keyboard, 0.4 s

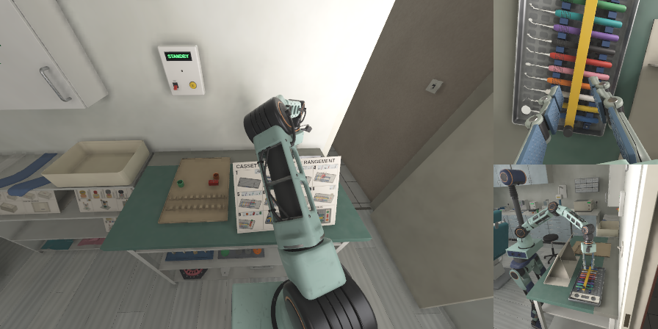R 221 575 648, 9 100 1, 46 -3 -89, 42. Base. Camera 681, 0 69 73, 100 0 0

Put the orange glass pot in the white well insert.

> a111 s14 k1 q18 j1
